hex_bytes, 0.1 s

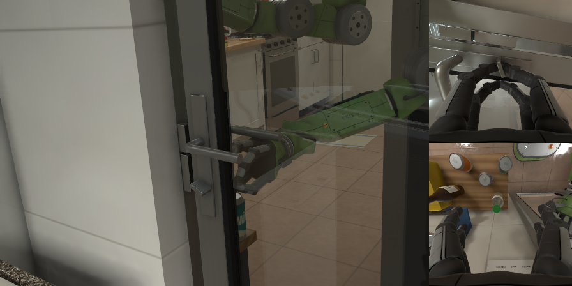R -93 230 1078, 0 100 0, 80 0 -60, 126, tips 18 -74 147, 18 74 147, -18 74 147, -18 -74 147. L 7 328 841, -60 0 -80, -9 99 8, 2, tips 19 9 145, 18 -9 146, -18 -4 145, -18 4 145. Camera 1346, -2 30 95, 100 8 0

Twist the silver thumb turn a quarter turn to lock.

8008008008008008000008008008008008008008008008008008008008007E38017FE7FF9AEFFF800800800800800800800800800800800800
